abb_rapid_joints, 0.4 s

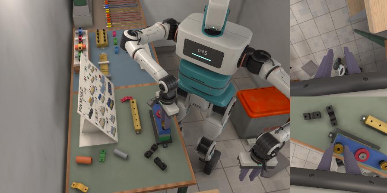R joints 105 10 -101 84 -74 84 -78, 462 1 137, 0 0 -100, -51 -86 0, 28. L joints 82 66 -79 91 87 -94 -121, 472 414 88, 0 0 -100, 57 -82 0, 31. Torso joints 371. Base. Camera 1123 352 1110, -56 -39 -73, -58 82 0
T_ROB_R: MoveAbsJ [105.4,9.9,-101.2,83.6,-73.9,83.6,-78.3], vmax, fine, tool0;
T_ROB_R: g_MoveTo 28.2;
T_ROB_L: MoveAbsJ [81.9,66.4,-79.0,90.9,86.7,-93.8,-121.0], vmax, fine, tool0;
T_ROB_L: g_MoveTo 31.4;
Set_torso [370.8];
Set_base [0.0,0.0,0.0];

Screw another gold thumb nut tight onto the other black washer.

T_ROB_R: MoveAbsJ [104.3,9.8,-101.8,83.8,-74.7,82.6,-78.0], vmax, fine, tool0;
T_ROB_R: g_MoveTo 0.5;
T_ROB_L: MoveAbsJ [81.9,66.3,-79.0,90.8,86.7,-93.8,-121.0], vmax, fine, tool0;
